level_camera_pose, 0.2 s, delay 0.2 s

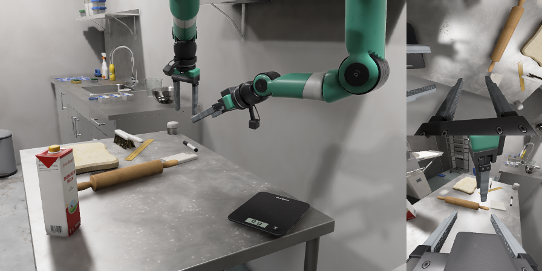R 6 244 1074, -66 48 57, 66 0 75, 80. L -56 235 1152, -1 97 23, -87 -12 47, 53. Base. Camera 510, 0 27 96, 100 0 0
R502561518434548557566500575080 L486559538499597523413488547053 B500500500

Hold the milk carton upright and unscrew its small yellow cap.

B504524553
